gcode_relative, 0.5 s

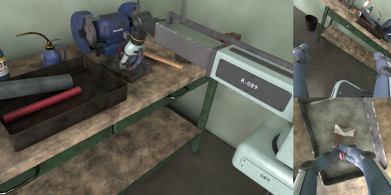R 11 -887 41, -6 -34 -94, -100 6 5, 4, tips 0 -14 145, 12 1 147, -12 14 145. L 614 7 242, 8 -87 -48, -85 -31 42, 126, tips 0 75 145, 12 -74 147, -12 -74 147. Camera 641 -160 581, -58 -56 -59, -73 68 7

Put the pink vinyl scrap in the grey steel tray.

T1 G91 G1 X-1.3 Y0.3 Z-7.0 A0.0 B0.0 C0.0 S39.2
T1 M100 (thumb) 0.0 -20.9 2.9
T1 M100 (index) 0.0 29.8 3.2
T1 M100 (middle) 0.0 15.0 2.2
